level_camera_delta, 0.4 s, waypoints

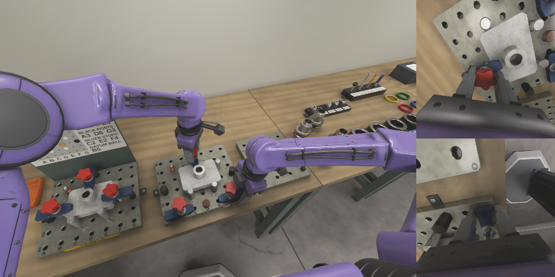R 105 573 258, -17 98 -5, 30 0 -95, 42. L -54 515 374, 0 100 0, -32 0 -95, 40. Base. Camera 588, 0 76 65, 100 0 0

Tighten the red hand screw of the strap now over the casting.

R500500500500500500500 L500500501500587500490 B500500500
